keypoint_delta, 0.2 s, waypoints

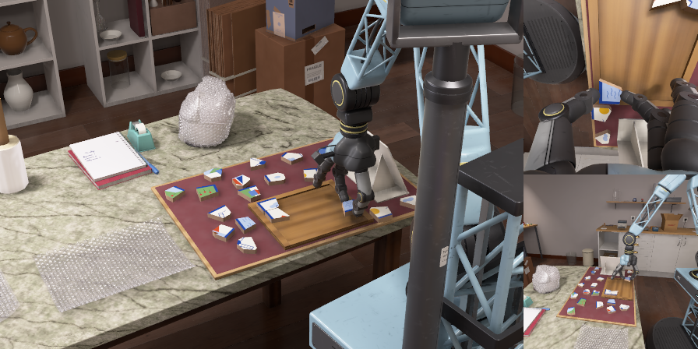R 181 1058 1573, 0 100 -3, -42 2 91, 35, tips 0 -31 176, 30 106 171, 0 27 178, -30 106 171. Base. Camera 1878, -1 53 85, 100 2 0

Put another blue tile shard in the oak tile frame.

R502500501496501516507500489t500505499i500500500m500493498r500500500 B500500500
